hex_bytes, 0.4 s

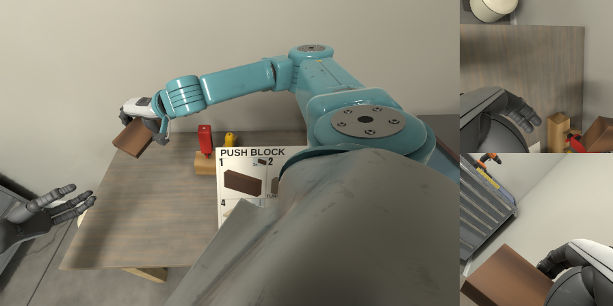R -245 346 380, -33 93 18, -86 -37 34, 64, tips 15 6 124, 21 85 125, 4 85 125. L -325 355 190, 73 -3 68, 21 -94 -27, 61, tips 15 -9 124, 21 -85 126, 4 -85 125. Base. Head -55 49. Camera 629, 0 76 65, 100 0 0

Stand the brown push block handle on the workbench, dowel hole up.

B2D70670EB407D84EA7E38008008008008008008008008007BD7E88F36DC94E6085BF800800800800800800800800800800800800800800
